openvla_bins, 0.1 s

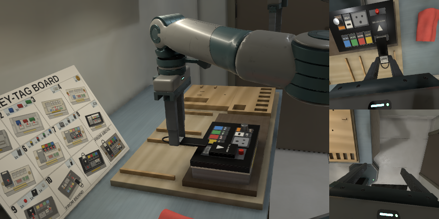R 484 -323 1437, 8 93 36, 46 -35 81, 128. L 31 68 815, 8 93 36, -36 36 -86, 35. Base. Camera 469, -7 -93 -36

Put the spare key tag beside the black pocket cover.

128 128 128 128 128 128 255 128 129 128 128 128 128 41 128 128 128
